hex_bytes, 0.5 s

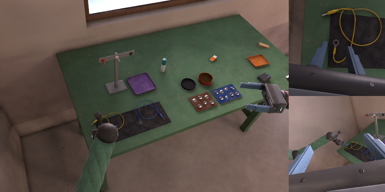R 438 668 557, -99 9 12, 13 16 98, 110. L -103 1046 590, -15 85 51, 96 0 28, 40. Camera 1100, 7 78 62, 100 -9 0

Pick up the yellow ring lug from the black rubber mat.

8007FF8028008008000007A07FE8F6800800800DA6
